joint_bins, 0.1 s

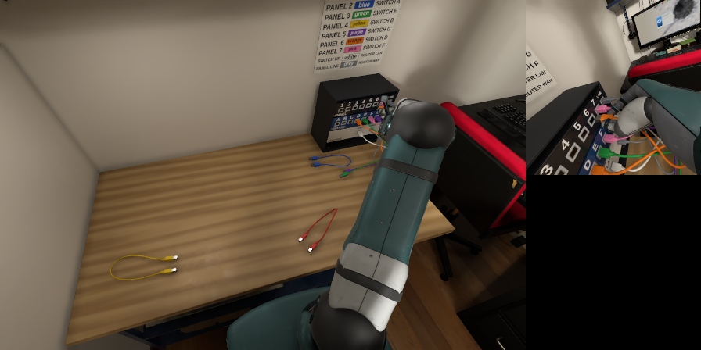R joints 41 47 84 -21 74, 675 -492 1021, 91 -2 -42, -3 -100 0, 1, tips 17 36 124, 16 59 125, 7 45 63. Torso joints 613. Base. Head -15 49. Camera 16 152 1562, 64 -17 -75, -26 -97 0

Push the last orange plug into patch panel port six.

128 128 128 128 128 0 128 128 128 128 128 128 128 128 128 128 128 128 128 128 128
